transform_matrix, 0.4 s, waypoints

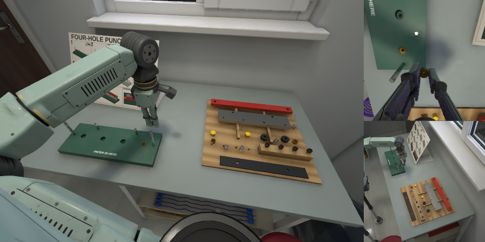R 533 292 100, 1 0 -100, 96 28 0, 15. Base. Camera 228 35 505, 62 30 -73, 43 -90 0
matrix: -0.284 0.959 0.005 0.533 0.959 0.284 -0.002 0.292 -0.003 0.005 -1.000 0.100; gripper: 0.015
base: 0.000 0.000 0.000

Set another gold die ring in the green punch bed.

matrix: -0.285 0.958 0.000 0.467 0.958 0.285 0.001 0.364 0.001 0.000 -1.000 0.089; gripper: 0.009
